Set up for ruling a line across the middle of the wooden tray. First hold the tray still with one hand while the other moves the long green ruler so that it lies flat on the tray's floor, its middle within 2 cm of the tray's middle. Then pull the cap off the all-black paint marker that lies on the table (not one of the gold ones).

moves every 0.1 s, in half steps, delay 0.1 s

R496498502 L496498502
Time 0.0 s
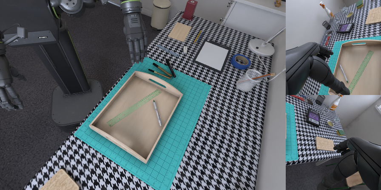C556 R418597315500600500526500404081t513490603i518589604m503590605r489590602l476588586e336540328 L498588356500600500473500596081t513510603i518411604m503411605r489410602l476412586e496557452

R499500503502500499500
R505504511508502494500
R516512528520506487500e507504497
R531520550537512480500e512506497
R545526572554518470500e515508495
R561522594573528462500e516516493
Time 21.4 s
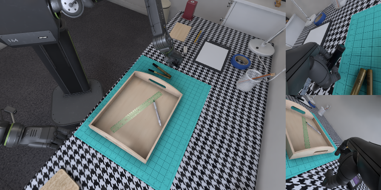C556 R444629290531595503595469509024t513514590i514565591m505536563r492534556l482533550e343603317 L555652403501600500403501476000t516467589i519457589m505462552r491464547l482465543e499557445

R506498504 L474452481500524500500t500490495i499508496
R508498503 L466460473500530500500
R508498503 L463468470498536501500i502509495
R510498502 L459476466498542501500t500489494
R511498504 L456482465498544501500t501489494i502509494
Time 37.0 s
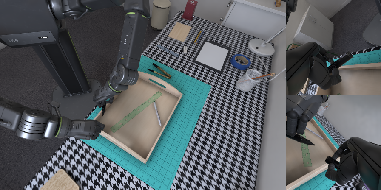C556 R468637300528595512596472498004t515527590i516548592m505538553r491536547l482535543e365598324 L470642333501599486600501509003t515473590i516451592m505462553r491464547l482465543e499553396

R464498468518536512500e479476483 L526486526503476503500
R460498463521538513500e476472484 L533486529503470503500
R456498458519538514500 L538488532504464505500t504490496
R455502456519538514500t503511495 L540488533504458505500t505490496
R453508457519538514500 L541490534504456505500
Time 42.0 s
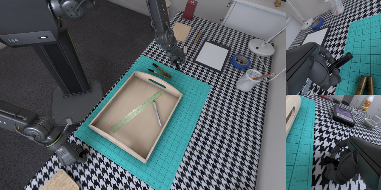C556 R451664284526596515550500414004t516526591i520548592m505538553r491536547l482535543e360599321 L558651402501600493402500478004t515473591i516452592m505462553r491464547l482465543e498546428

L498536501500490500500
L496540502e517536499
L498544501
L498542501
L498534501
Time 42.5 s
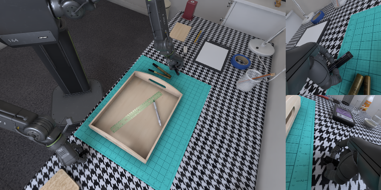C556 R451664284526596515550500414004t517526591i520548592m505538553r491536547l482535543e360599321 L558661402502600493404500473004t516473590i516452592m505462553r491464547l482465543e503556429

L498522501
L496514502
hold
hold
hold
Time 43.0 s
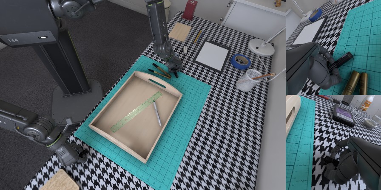C556 R451664284526596515550500414004t517526591i520548592m505538553r491536547l482535543e360599321 L558664402502600493404500473004t516473590i516452592m505462553r491464547l482465543e504559429

Rt501506497i497493496 Lt501495498i500506497
Rt499500500i500499500 Lt500500501i500501500
Rt500499500i501501500 Lt500501500i500499500
Rt500498500i502502500 Lt500501500i500498500
Rt500498500i501502500 Lt500502500i500498500
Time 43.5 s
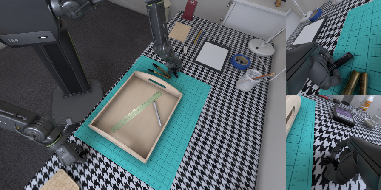C556 R451665284526596515550500414007t516524591i520550592m505538553r491536547l482535543e360599321 L558664402502600493404500473006t515475590i516450592m505462553r491464547l482465543e504559429

Rt500497500i501503500 Lt500503500i500498500
Rt499493501i499509500m500499504r500500503l500500501 Lt499507500i499492499m500501504r500500501l500501503
R496498502t498496500i496508500m500498506r500498505l501498503 Lt499504500i499493500m500500505r500502505
Rt498499499i495505499m500499507r500499503l501498505 Lt499501500i499495500m500500505r500501504l500502505
Rm500500505r500499504l500499503 Lm500500505
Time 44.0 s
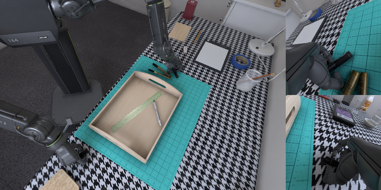C556 R451665284526596515550500414016t515518591i518558592m505536557r491535551l482534545e360599321 L558665402502600493404500473016t515481591i515443592m505463557r491466550l481466545e504559429

R496488502i497500499m500501503r500499504l500500503 L498488501m500500504r500500502l500500502
R498472501m500500502 L498470501i499500500m500501504l501500501
R497444503 L496444502r500500502l501500501
R495420504m500500501r500500501l500500501 L495418502m500500501l501500501
R489398509 L488398503r500500502l500500501e458412479
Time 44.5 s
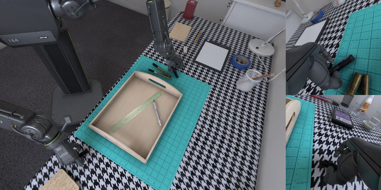C556 R451657284526596515550500413015t514520590i514558591m505536562r491534555l482533549e358595320 L558657402502600493404500473014t514480591i514442592m505464562r491466554l482467549e502552429

R480386515 L476386506l500500501e446400476
R472386525 L464386507e436400478
R462396534 L451396508e433410492
R458416538 L445416509e438430514
R459434535 L445434509e450450531
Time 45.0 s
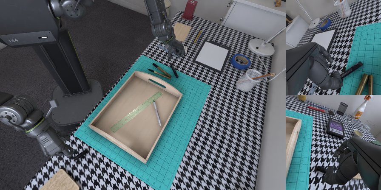C556 R446635289526595514550499413015t514520590i514559591m505536562r491534555l482533550e348581316 L551635403503600492404500473014t514480591i514442592m505463562r491466555l482467550e489532427

R469454529 L458456508e464470533
R481474517 L474476505
hold
hold
hold
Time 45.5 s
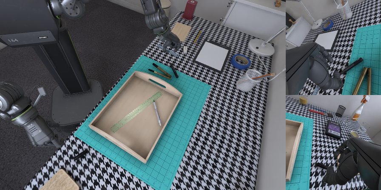C556 R442629292526596515550500413015t514520590i514559591m505536562r491534555l482533550e344578315 L545630404502600493404500473014t514480591i514442592m505463562r491466555l482467550e484528431

hold
hold
hold
hold
hold
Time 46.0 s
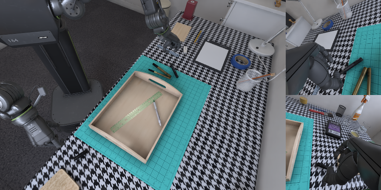C556 R442629292526596515550500414015t514520590i514559591m505536562r491534555l482533550e344577315 L545630404502600493404500473014t514480591i514442592m505463562r491466555l482467550e484528431

hold
hold
hold
hold
hold
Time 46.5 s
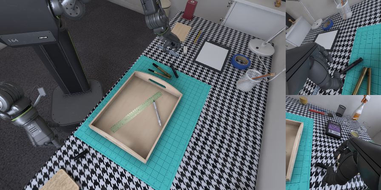C556 R442630292526596515550500414015t514520590i514559591m505536562r491534555l482533550e344578315 L545630404502600493404500473014t514480591i514442592m505463562r491466555l482467550e484528431

done
